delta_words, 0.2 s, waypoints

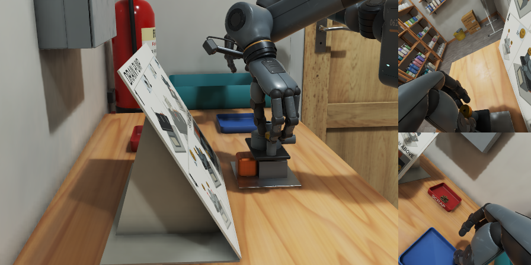R 111 169 1292, 1 100 0, -98 1 -19, 14, tips 17 26 124, 25 67 125, 6 44 75, -13 40 66. L 128 232 843, -1 100 1, -48 -2 88, 28, tips 17 -25 124, 26 -69 125, 6 -69 125, -13 -40 66. Camera 341, 0 27 96, 100 2 0

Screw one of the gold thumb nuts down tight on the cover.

R down 1 tipaway 0 open 1t500500500i500500500m500500498r500500499 L right 1 away 2 ccw 11 tipright 1 close 8t500496500i500503500m500503500r500500500
